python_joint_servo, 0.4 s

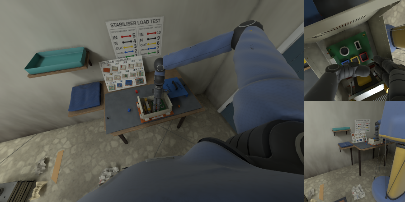R joints 93 44 -118 114 -65 0 5, 618 -228 855, -12 6 -99, -88 45 14, 23, tips 0 22 139, 15 64 179, -15 72 177. Torso joints 782. Base. Head -17 53. Camera 128 -28 1589, 58 -17 -80, -29 -96 0
arm.servo_j([1.630, 0.762, -2.062, 1.985, -1.131, -0.004, 0.081])
arm.gripper.move(0.023)
arm.move_thumb(0.000, 0.022, 0.139)
arm.move_index(0.015, 0.064, 0.179)
arm.move_middle(-0.015, 0.072, 0.177)
torso.move(0.782)
base.move(0.000, 0.000, 0.000)
head.move(-0.298, 0.920)

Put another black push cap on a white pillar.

arm.servo_j([1.619, 0.757, -2.063, 1.969, -1.125, 0.001, 0.064])
arm.move_index(0.015, 0.065, 0.179)
arm.move_middle(-0.015, 0.070, 0.178)
head.move(-0.300, 0.920)
